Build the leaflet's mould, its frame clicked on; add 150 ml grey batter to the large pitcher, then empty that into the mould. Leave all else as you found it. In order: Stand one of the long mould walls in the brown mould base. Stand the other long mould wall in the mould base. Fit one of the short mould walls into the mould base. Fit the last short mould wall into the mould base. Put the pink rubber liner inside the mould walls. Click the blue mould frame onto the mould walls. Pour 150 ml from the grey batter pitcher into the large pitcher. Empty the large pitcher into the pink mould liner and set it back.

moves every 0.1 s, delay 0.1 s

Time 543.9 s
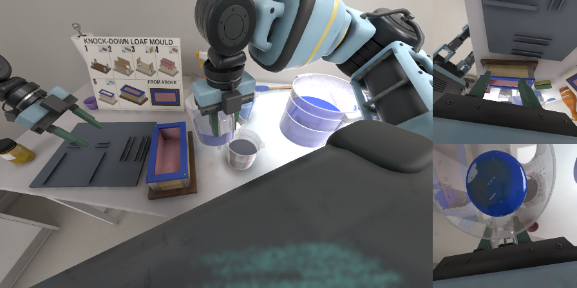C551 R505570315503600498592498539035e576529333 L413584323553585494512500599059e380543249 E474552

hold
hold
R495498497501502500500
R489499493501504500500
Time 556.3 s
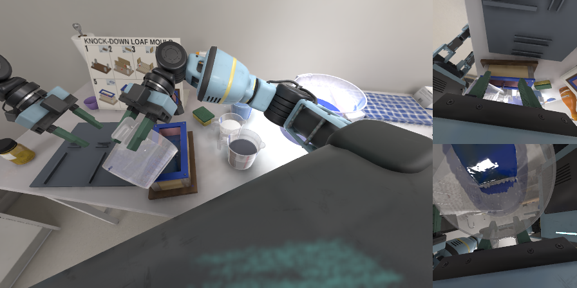C551 R451563299458539418589501455035e547565333 L413584323553585494512500599059e380543249 E474552

R502497504496500501500
R502497505496500502500e503502500
R503497505496500503500e504502500
R503496505496500503500
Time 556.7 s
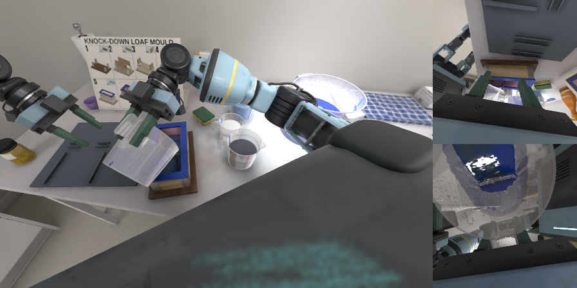C551 R452562301457532416589501455035e548566332 L413584323553585494512500599059e380543249 E474552

R503496506495500503500
R504496508494500503500
R505495509493500503500
R506495509493500503500
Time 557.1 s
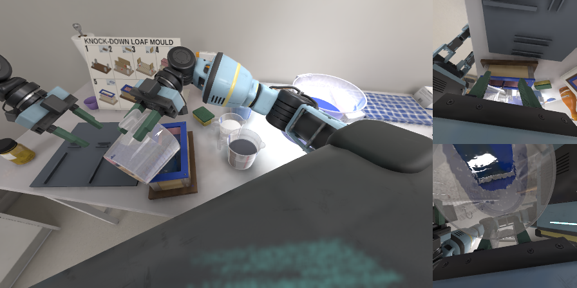C551 R454560304456523413589501455035e550569332 L413584323553585494512500599059e380543249 E474552

R506495510492500504500
R505496510492500504500
R505496510492500504500
R505496509493500504500
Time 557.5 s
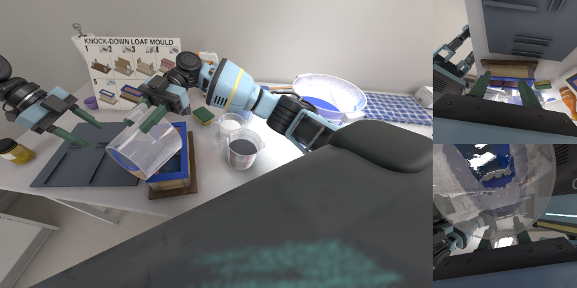C551 R456558309455510411589501455035e551573331 L413584323553585494512500599059e380543249 E474552

R505497508494499503500e499510496
R504498506495499502500e497511496
R502499505496500502500e497510496
R502499504497500502500
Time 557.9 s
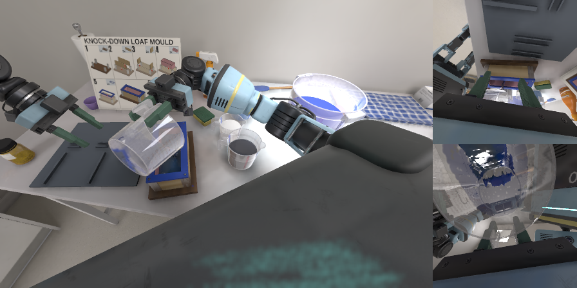C551 R458557312455501411589501455035e550577329 L414584323553585494512500599059e380543249 E474552

R502498503497500502500
R502499503497500501500
R501499503498500501500e497507496
R501499503498500501500e496509495
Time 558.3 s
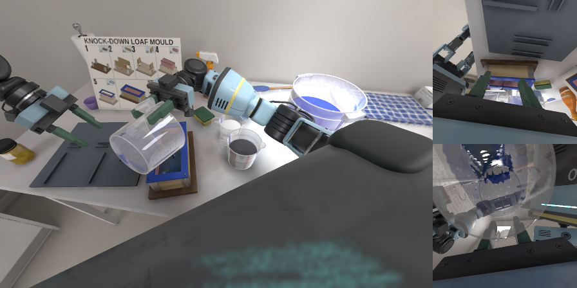C551 R459557313455497411589501455035e549579328 L413584323553585494512500599059e380543249 E474552

R501500503497500501500e497507496
R502500503e499505497
R502499502498500501500e499503498
R501499502498500502500
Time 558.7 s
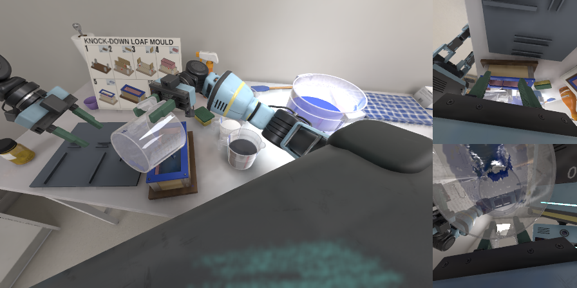C551 R459557315455494411589500455035e549581326 L413584323553585494512500599059e380543249 E474552

R501499503498500502500
R502500503498500501500
R502500503498500501500
R501500503498500501500
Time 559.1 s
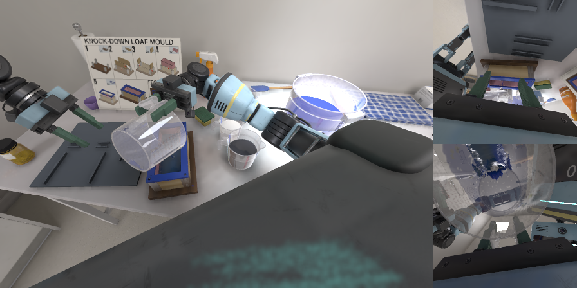C551 R460557316455490411589501455035e548582326 L413584323553585494512500599059e380543249 E474552

R501499502498500501500
R501499501
R501500501499500500500e498504498
hold
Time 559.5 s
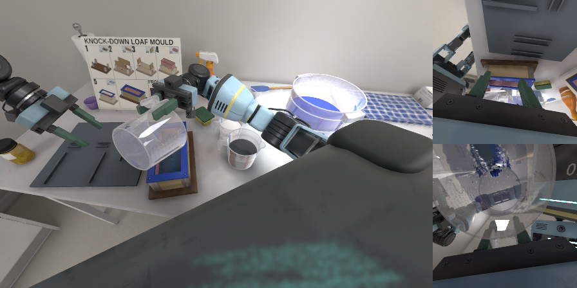C551 R460556317455488411589501455035e548583325 L413584323553585494512500599059e380543249 E474552

hold
hold
hold
hold
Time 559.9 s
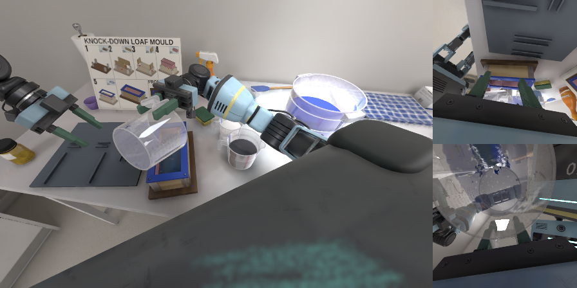C551 R460557317455488411589501455035e548583325 L413584323553585494512500599059e380543249 E474552

hold
R500499500
R500498500
hold
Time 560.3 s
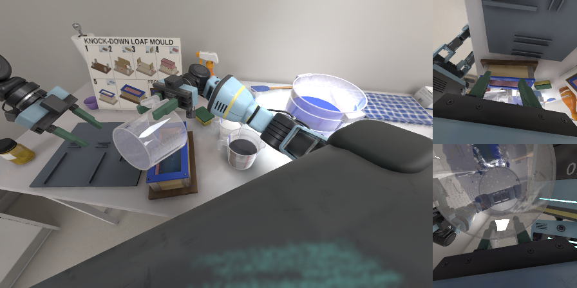C551 R460556317455488411589501455035e548583325 L413584323553585494512500599059e380543249 E474552

hold
hold
hold
hold
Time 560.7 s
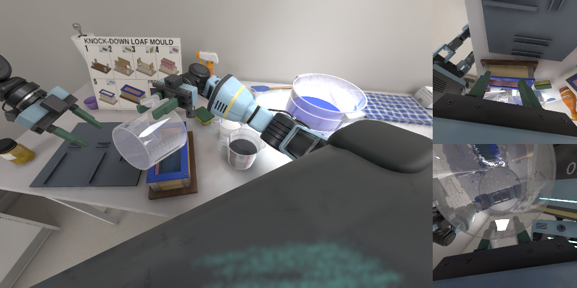C551 R460556317455488411589501455035e548583325 L413584323553585494512500599059e380543249 E474552

hold
hold
hold
hold
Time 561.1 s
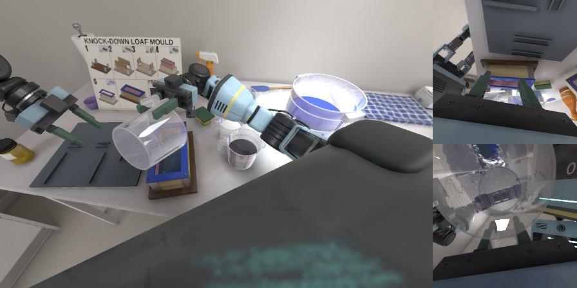C551 R460556317455488411589501455035e548583325 L413584323553585494512500599059e380543249 E474552

hold
R500500499
R498500497502500499500
R496501494505500498500
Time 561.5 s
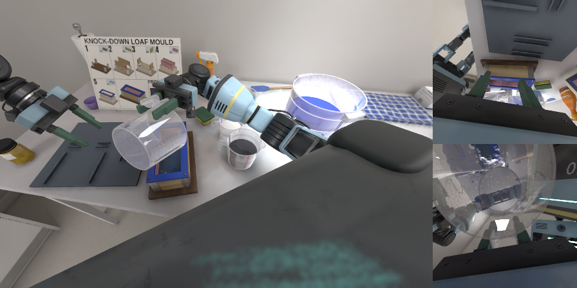C551 R460556316455489411589501455035e548583325 L413584323553585494512500599059e380543249 E474552

R494502489508500496500
R492504484511500494500
R490505480514500493500
R488506479516500492500
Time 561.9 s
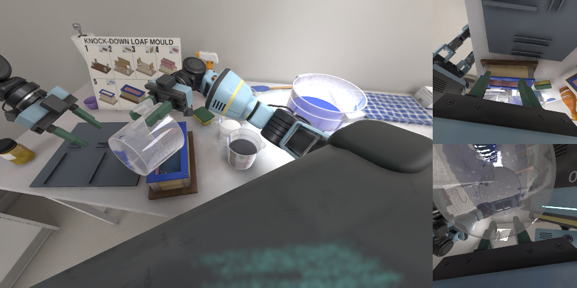C551 R457558309455508411589501455035e547579327 L413584323553585494512500599059e380543249 E474552

R488508478516500491500
R488510478516500491500
R489510479517501492500
R490508481517500492500
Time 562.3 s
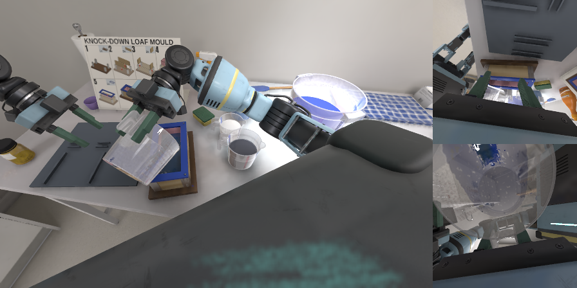C551 R451562300458535417589501455035e545571330 L413584323553585494512500599059e380543249 E474552

R492505482517500491500
R494502484516499491500
R501497490516497493500
R509493495515494494500
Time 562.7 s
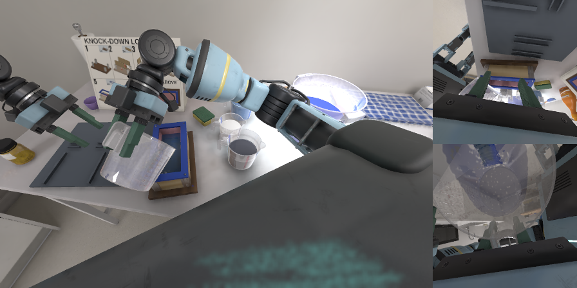C551 R450563293465560428590501457035e540561332 L414584323553585494512500599059e380543249 E474552

R519491501514491494500
R527492505513488495500
R532495510512486496500
R535498512512486497500
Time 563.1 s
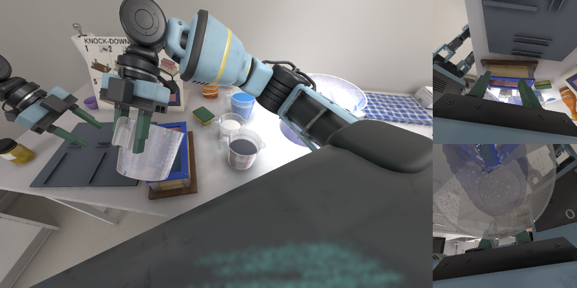C551 R460560295481576437596501473035e540551334 L413584323553585494512500599059e380543249 E474552

R536500514512486498500
R537501515512486498500e520481505
R537502516512486498500e526473505
R537501516513486499500e530470503
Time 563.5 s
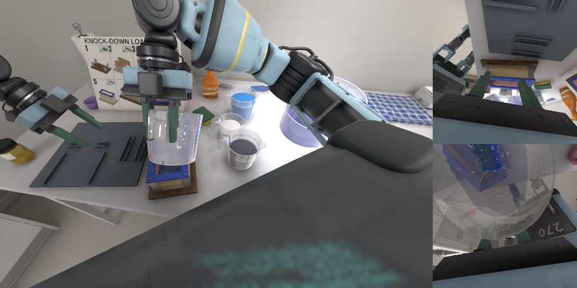C551 R476561302495587450600502494035e550543336 L414584323553585494512500599059e380543249 E474552

R537501517513485500500e532470501
R537502519513485501500e534472499
R537502520513486502500e535478497
R536501520513486502500e536481495
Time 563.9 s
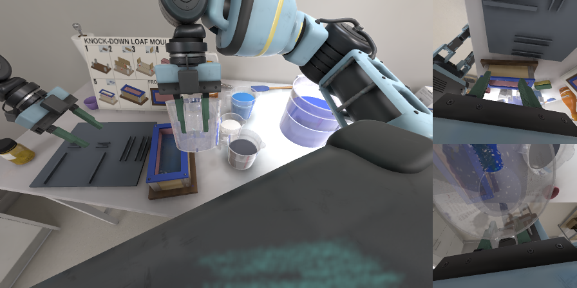C551 R493562310503595468599502516035e564532335 L414584323553585494512500599059e380543249 E474552

R536501521512486502500e536484493
R536501522512486503500
R535501522512487504500
R535501523512487505500
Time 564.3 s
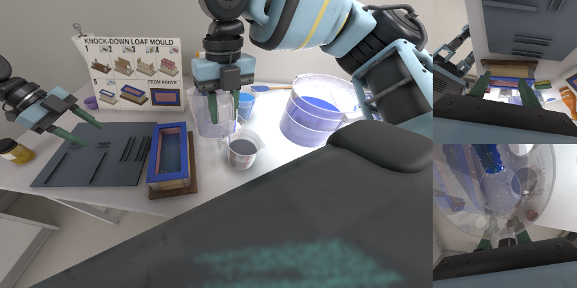C551 R508563319503599487593502537035e581529333 L413584323553585494512500599059e380543249 E474552

R534500524512486505500
R534501524511486506500
R533500524510486506500
R533499525509486506500
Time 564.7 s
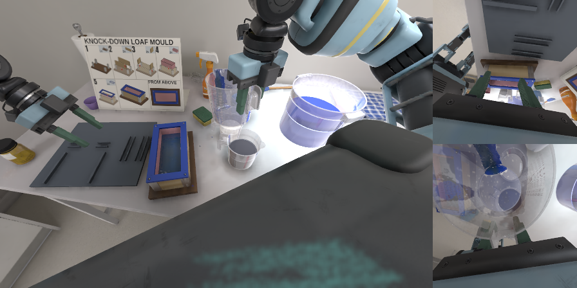C551 R523563330494600503583503556035e599533326 L413584323553585494512500599059e380543249 E474552

R535497525508485506500
R538496525506484505500
R540493525504483503500
R542491526502482501500
